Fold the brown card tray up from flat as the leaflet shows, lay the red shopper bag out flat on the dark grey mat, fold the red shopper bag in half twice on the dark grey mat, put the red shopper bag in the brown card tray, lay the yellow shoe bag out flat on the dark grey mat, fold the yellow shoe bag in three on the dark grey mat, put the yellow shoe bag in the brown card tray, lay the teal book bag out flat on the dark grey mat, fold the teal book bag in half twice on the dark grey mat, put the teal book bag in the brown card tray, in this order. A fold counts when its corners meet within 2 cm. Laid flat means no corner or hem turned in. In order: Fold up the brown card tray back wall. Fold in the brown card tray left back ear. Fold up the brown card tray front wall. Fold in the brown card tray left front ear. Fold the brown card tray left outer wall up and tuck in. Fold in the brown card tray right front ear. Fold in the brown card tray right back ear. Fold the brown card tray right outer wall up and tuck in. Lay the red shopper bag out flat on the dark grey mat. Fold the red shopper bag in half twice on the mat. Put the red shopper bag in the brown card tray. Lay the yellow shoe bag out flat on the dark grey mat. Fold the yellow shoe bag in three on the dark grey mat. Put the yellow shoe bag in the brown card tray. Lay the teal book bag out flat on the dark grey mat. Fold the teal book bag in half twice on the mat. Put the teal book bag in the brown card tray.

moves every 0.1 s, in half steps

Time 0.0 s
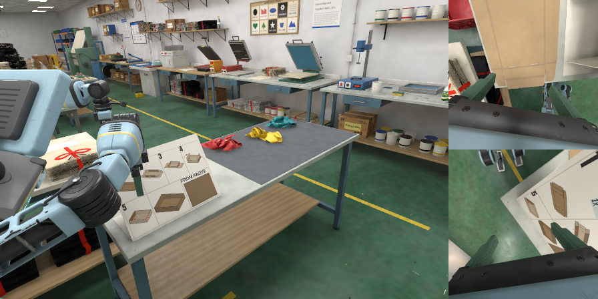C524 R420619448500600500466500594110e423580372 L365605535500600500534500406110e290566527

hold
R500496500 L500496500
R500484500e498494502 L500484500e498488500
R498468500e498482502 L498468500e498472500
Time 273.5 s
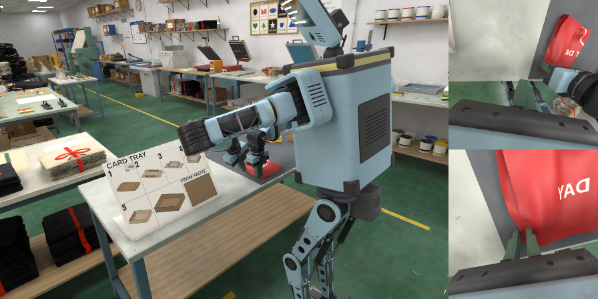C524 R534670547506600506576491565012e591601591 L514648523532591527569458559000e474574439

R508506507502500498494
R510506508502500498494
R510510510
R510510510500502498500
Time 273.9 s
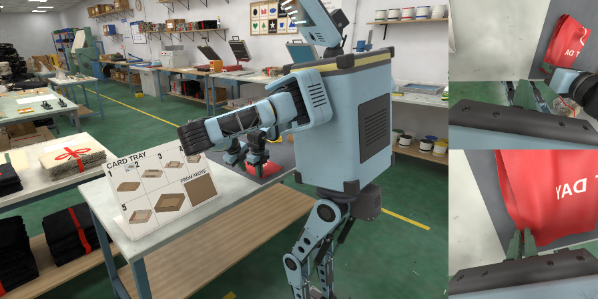C524 R535670547507600506576491565007e591601591 L514647523532591527569458559000e474574439

R510508510
hold
R506506507
R505494505500500500500
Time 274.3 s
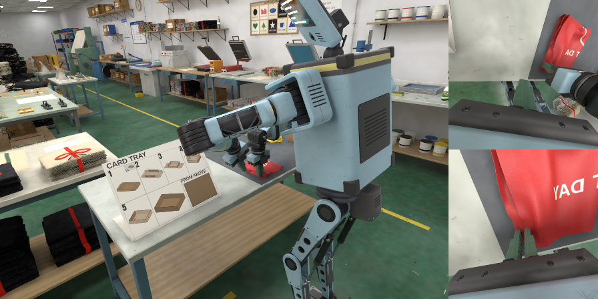C524 R536670548507600506576491564007e592601592 L514648523532591527569458559000e474574439

R505480505496500503500
R501470506495500505500
R498468502497500505495
R500480500
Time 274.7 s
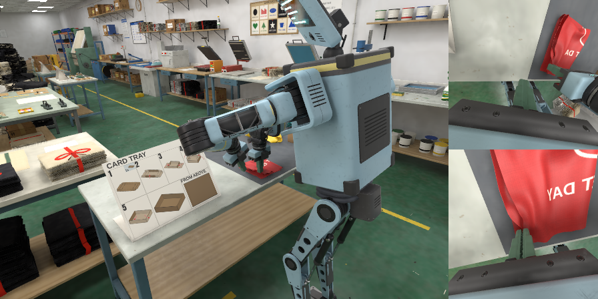C524 R536665549504600504576494565002e593599596 L514647524532591527569458559000e474574439

hold
hold
hold
R500500500498500500500 L500500500
hold
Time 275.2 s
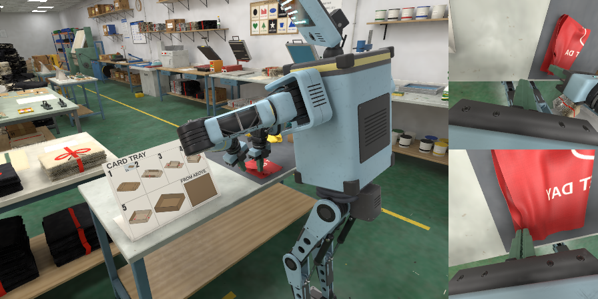C524 R536663548504600503576495565002e593599596 L514647524532591527569458559000e474574439

hold
hold
R508480507 L508506511
R515458513 L519512521
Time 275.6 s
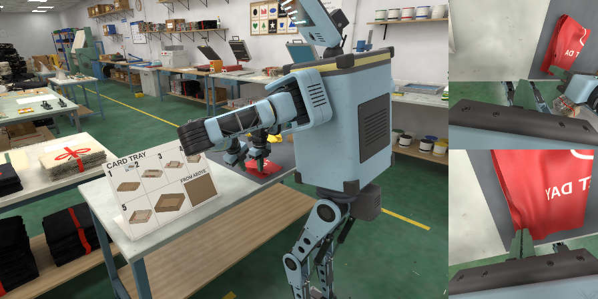C524 R537662549504600503576495565002e594598597 L514648524532591527569458559000e473575440

R518450519 L523514524
R520452518 L523514524
R521454520 L524514526
R523458520 L526516527
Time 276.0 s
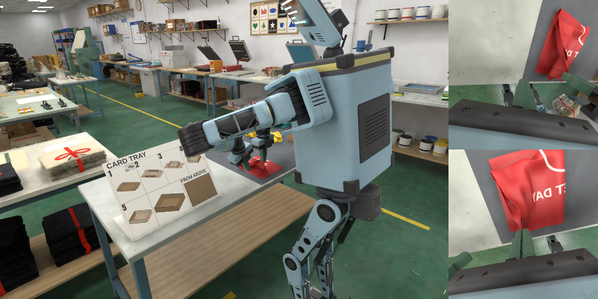C524 R541651553503600503576496565002e597593603 L520651530532591527569458559000e472579447

R525464523e518476529 L528518529e495518544
R528468527 L531518530
R528470527 L533518532
R530470526 L536520533
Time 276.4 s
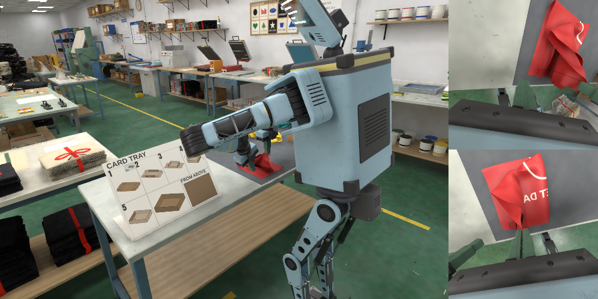C524 R547643559503600503576496565002e602589610 L527655537532591527569458559000e472584457

R530470528 L534520534500500498500
R528472525 L531518530
R517482515 L520512518
hold
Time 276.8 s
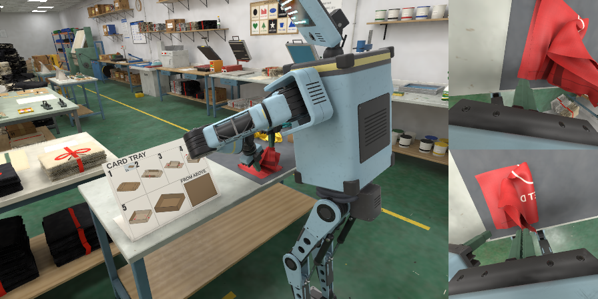C524 R553638564503600503576496565002e608586615 L533659543532591527569458559000e473589466

hold
hold
hold
hold
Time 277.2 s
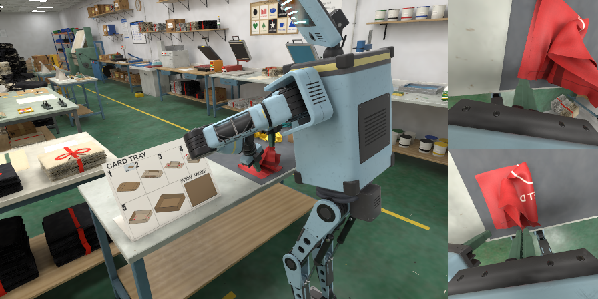C524 R553638563504600503576495565002e608586615 L533659543532591527569458559000e473589466

hold
hold
hold
hold
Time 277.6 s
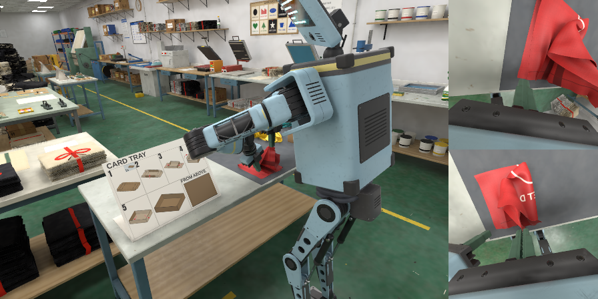C524 R553638563504600503576495565002e608586615 L533659543532591527569458559000e473589466

hold
hold
hold
hold
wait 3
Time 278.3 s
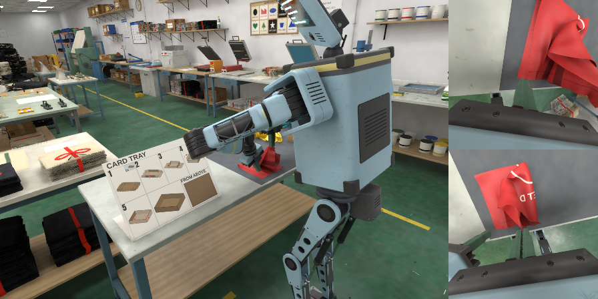C524 R553638563504600503576495565002e608586615 L533659543532591527569458559000e473589466

L518508519
L536514537
L541520540
L534522534e514522548
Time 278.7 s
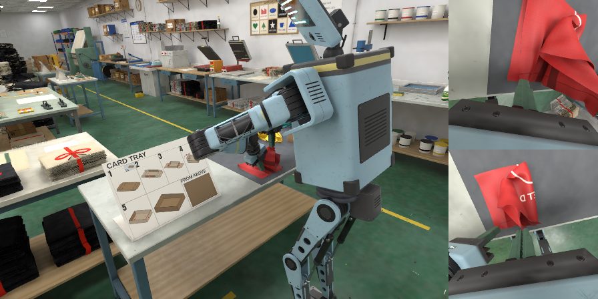C524 R553638564504600503576495565002e608586615 L539662549532591527569458559000e476594474

R500500500 L523528520
L513532512
L505528505
L502518502
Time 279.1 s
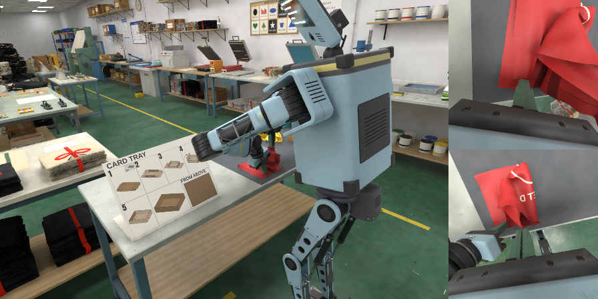C524 R553638563504600503576495565002e608586615 L542667552532591527569458559000e478598479

hold
L500504498
hold
hold
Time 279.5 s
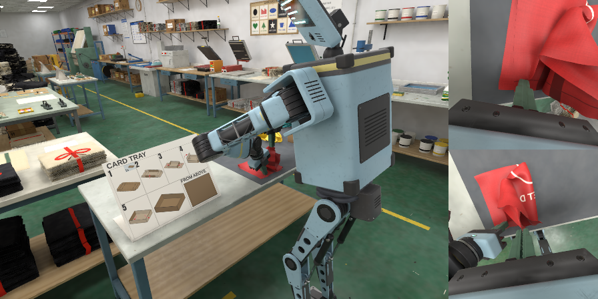C524 R553638564504600503576495565002e608586615 L542669552532591527569458559000e479599479

L493502495
L488502490
L483502487
L481502486
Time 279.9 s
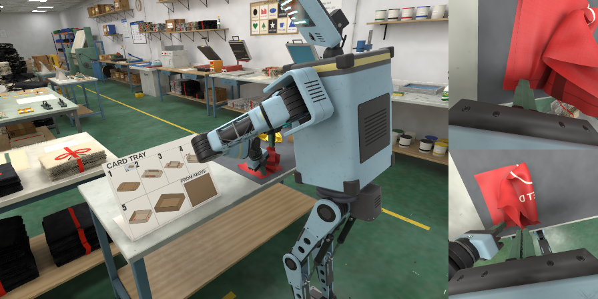C524 R553638564504600503576495565002e608586615 L540669551533591527569457559000e478598476

L478502484
L481502486
L488502492
hold
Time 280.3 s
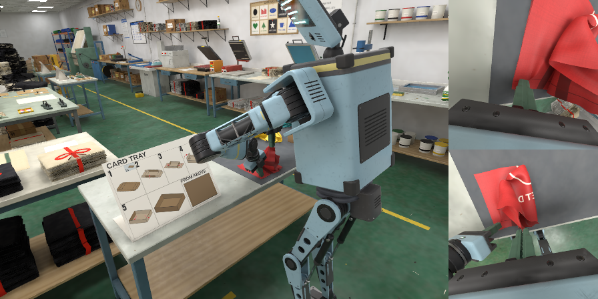C524 R553638563504600503576495565002e608586615 L537669548533590527569457558000e477596473

hold
L498502498
hold
hold
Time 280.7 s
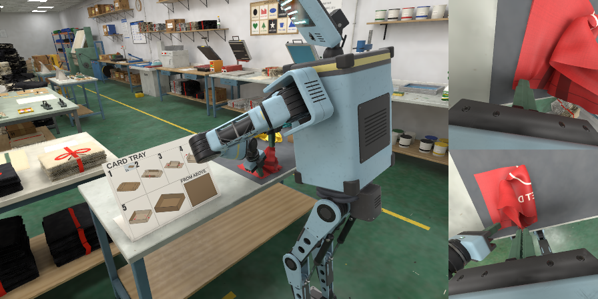C524 R553638564504600503576495565002e608586615 L537669548533591527569458559000e477596473

hold
hold
hold
hold
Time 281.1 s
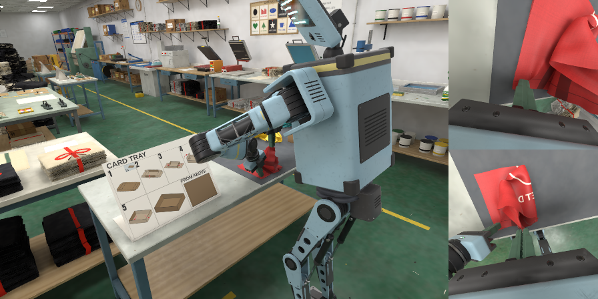C524 R553638564504600503576495565002e608586615 L537669548533591527569458559000e477596473

hold
R524480519 L498502498
R547462541 L496504499
R557454549 L498504498
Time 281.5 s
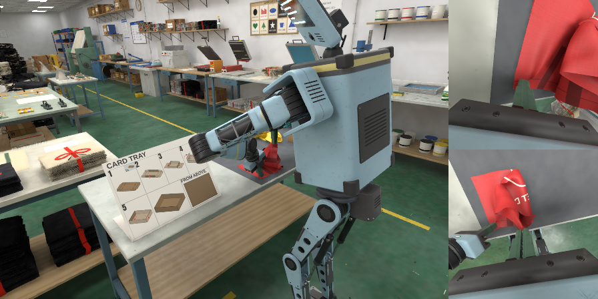C524 R556635566504600503576495565002e613583619 L537669548533590527569457558000e476596473

R557462547 L498506498
R554492546
R553524546
R553538546
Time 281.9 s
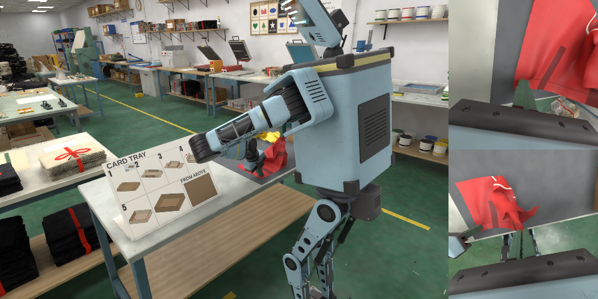C524 R570631578504600503576495565002e629581625 L537669548533590528569457558000e476596472

R552538544
R550542543502500500500
R545546538
R537546531e555504501
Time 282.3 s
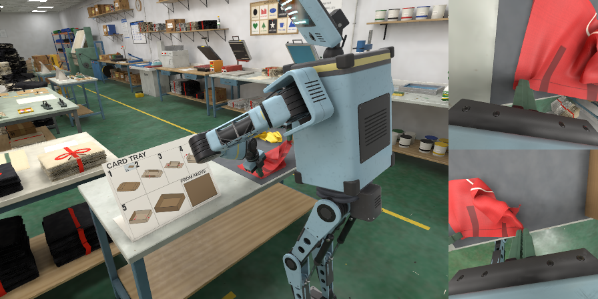C524 R581641587504600503576495565002e645584627 L537669548533590528569457558000e476596472

R530546526
R527548523
R526550519
R523548520
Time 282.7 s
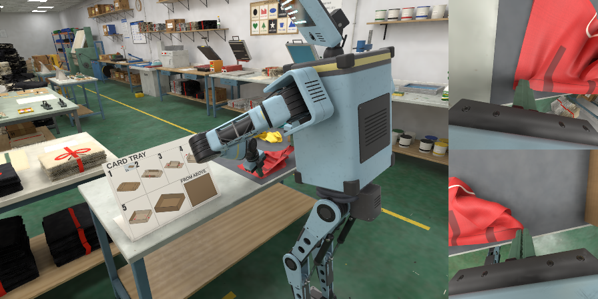C524 R588651592504600503576495565002e654586626 L537669548533590528569457558000e477596472

R523546520
R513528512
R505510503
hold
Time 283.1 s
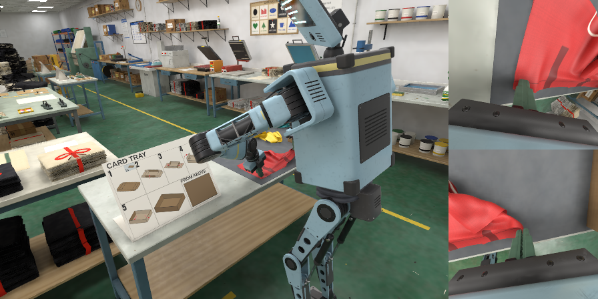C524 R591658595504600503576495565002e658588625 L537669548533590527569457558000e477596472

hold
hold
hold
R496500501
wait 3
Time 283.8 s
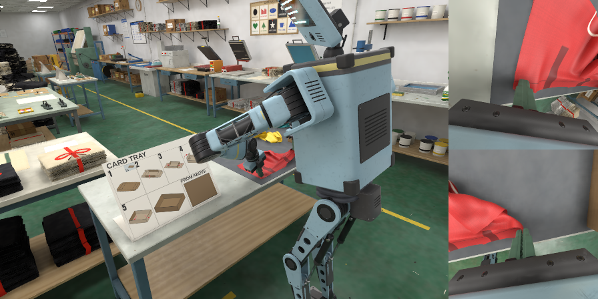C524 R591658595504600503576495565002e658588625 L537669548533590528569457558000e477596472

R502514502
R505528505
R508534507
R507536505
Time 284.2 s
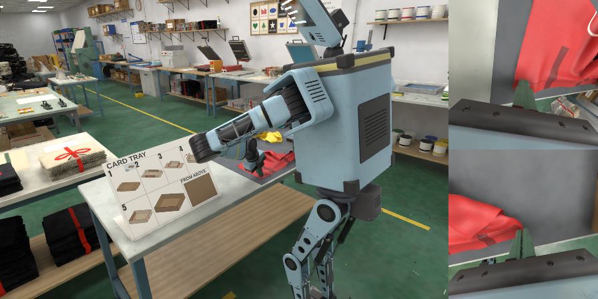C524 R592664596504600503576495565002e659590624 L537669548533590527569457558000e477596472

R505536505
R505532505
R503518505
R502506502
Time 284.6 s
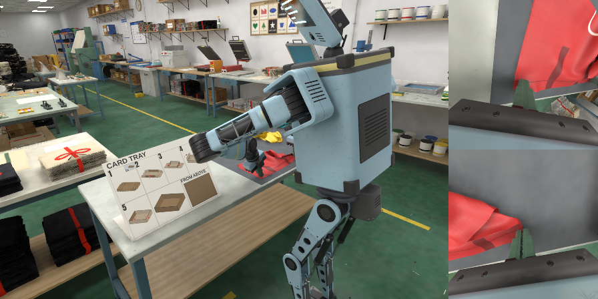C524 R593669597504600503576495565002e660592623 L537669548533590528569457558000e477596472

hold
hold
R500500500500500500500
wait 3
R500500500500500500510
R500502500500500500505
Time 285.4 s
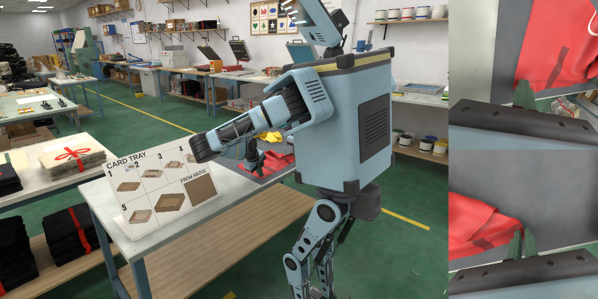C524 R593669597503600503576496565011e660592623 L537669548533590528569457558000e477596472

hold
R498500500500500500505
hold
hold
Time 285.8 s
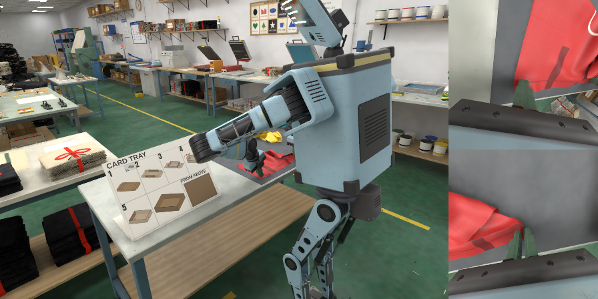C524 R593669597503600503576496565008e660592623 L537669548533590528569457558000e477596472

R500500500500500500504
hold
R500500500500500500504
hold
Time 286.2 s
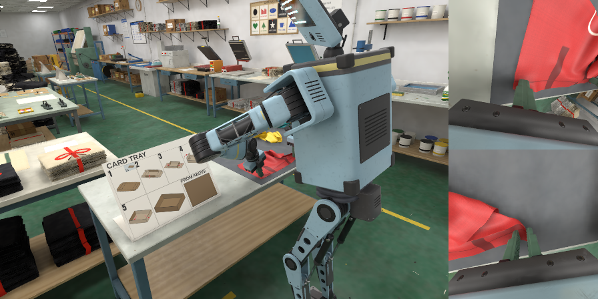C524 R593669597503600503576496565016e660592623 L537669548533590528569457558000e477596472

R500500502 L498502498498500502515
R505502505 L497486496495500507500
R510502508500500498500 L499468494490500510529
R512502510 L501456496488500513500
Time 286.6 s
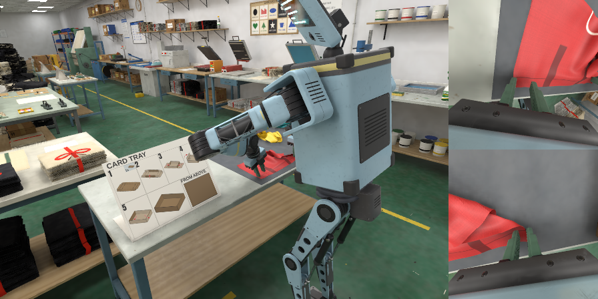C524 R594669598504600503576495565016e661591623 L536664547528593523571464560029e476595474

R513502512 L501454496490500512516
R512502510 L503456495490500510500
R512500510 L503462495490500510500
R515504511 L502478498
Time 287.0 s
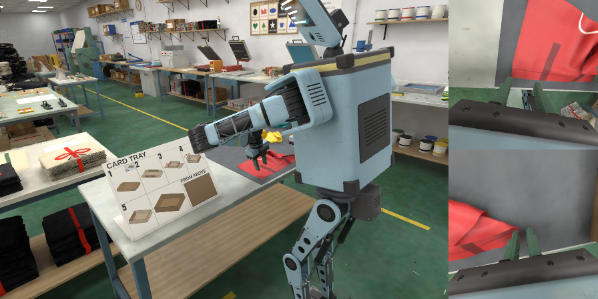C524 R597669600504600503576495565016e664590623 L537655546520597517574474562044e475591479

R515502511500500500510 L500494500
R507480505
R500454502500500500517
R500446500
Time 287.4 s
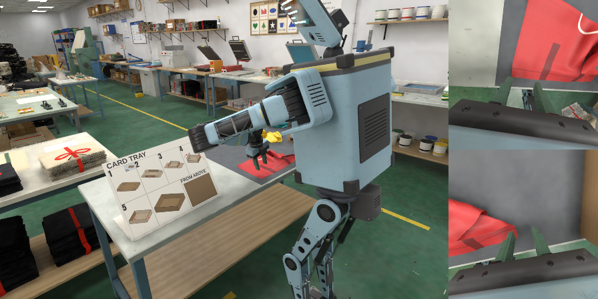C524 R598665601504600503576495565035e667588623 L537655546520597517574474563044e475590480

R500444500500500500509
R500444500
R500450500
R500472500
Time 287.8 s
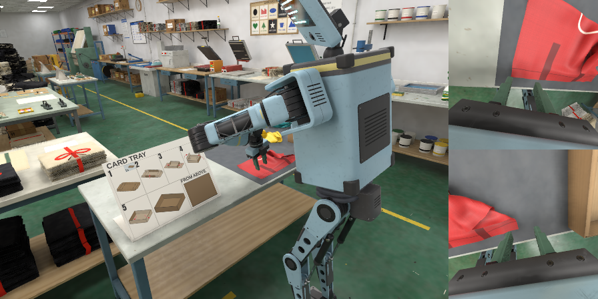C524 R598652602503600503576495565044e669583624 L537655546520597517574474563044e475590480

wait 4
R502502500
hold
hold
hold
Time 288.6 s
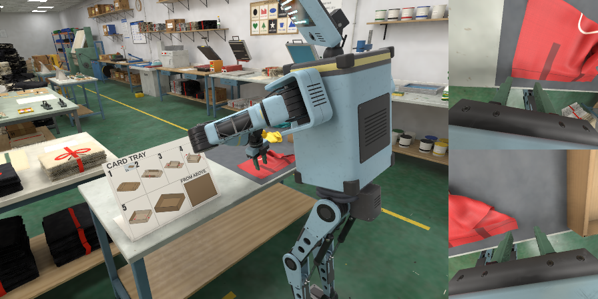C524 R598652602504600503576495565044e669583624 L537655546520597517574474563044e475590480

B500497500
B501491501
B502483502
B503476502
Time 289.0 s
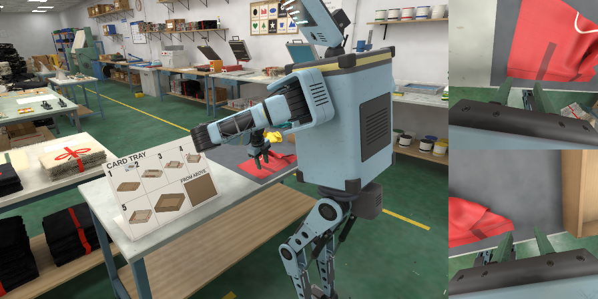C524 R600652604504600503576495565044e671583627 L539655548520597517573474563044e478590482

B504472502
B504473502
B503478502
B501486501
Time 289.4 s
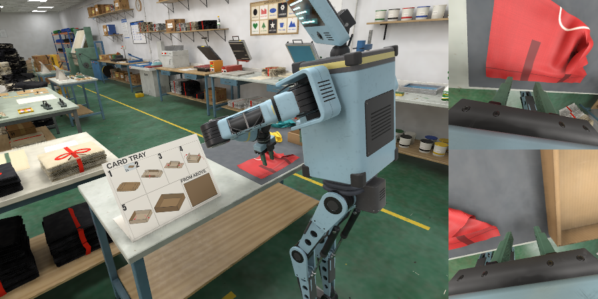C524 R609652614504600503575495566044e678583636 L547655558519597517573474563044e486590490

hold
hold
hold
hold
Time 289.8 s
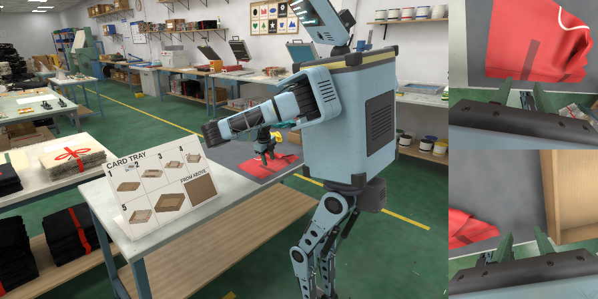C524 R609652613504600503575495565044e679583637 L547655557520597517573474563044e486590491

hold
hold
hold
R498500498500496500500 L498500498500504500500
